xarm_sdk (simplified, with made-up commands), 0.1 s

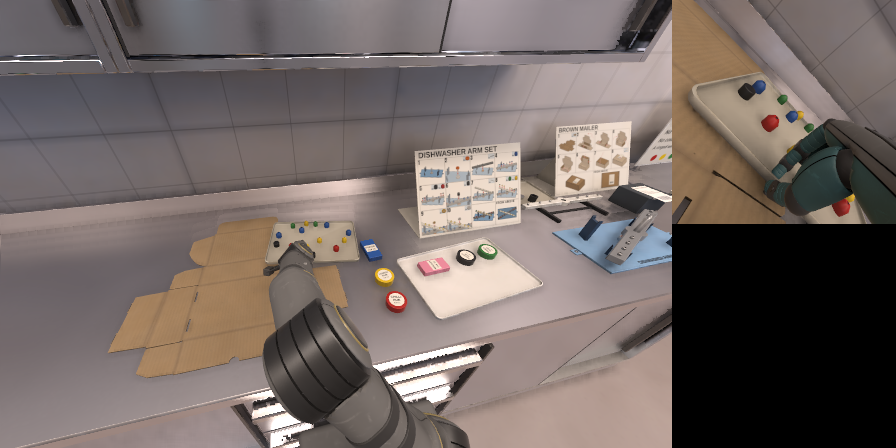R 570 142 12, 24 -4 -97, 96 -15 25, 0, tips 13 32 103, 14 48 104, 5 38 53. Base. Camera 24 142 565, 78 -16 -61, -20 -98 0
arm.set_servo_cartesian([569.9, 141.8, 12.2, 165.8, 0.0, 81.1])
arm.set_gripper_position(0)
arm.move_thumb(13.4, 31.7, 103.0)
arm.move_index(14.1, 48.3, 104.3)
arm.move_middle(5.5, 37.7, 53.0)
base.move(0.0, 0.0, 0.0)

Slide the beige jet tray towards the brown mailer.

arm.set_servo_cartesian([570.3, 141.5, 14.9, 165.9, 0.0, 81.0])
arm.set_gripper_position(23)
arm.move_thumb(13.3, 29.2, 103.4)
arm.move_index(14.1, 50.0, 104.3)
arm.move_middle(5.5, 37.7, 52.9)
base.move(0.0, 0.1, 0.0)
